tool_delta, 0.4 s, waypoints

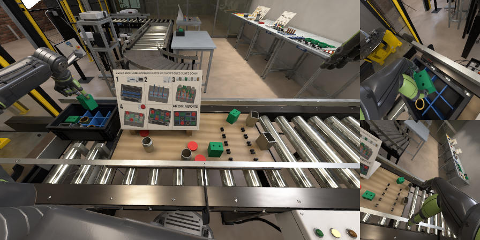R 356 122 245, 0 100 0, 18 0 98, 96, tips 15 -12 123, 21 106 124, 4 106 125, -13 107 122, -28 104 102. L -494 363 507, 17 98 12, 91 -11 -40, 34, tips 15 -13 124, 15 -80 125, 6 -45 63, -10 -42 56, -22 -41 51. Base. Head 10 47. Camera 558, 0 73 68, 100 0 0

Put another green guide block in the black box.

R500500500t500500500 L506438500521502460485t501477496i502522496m500500500r500500501l500500500 B500500500
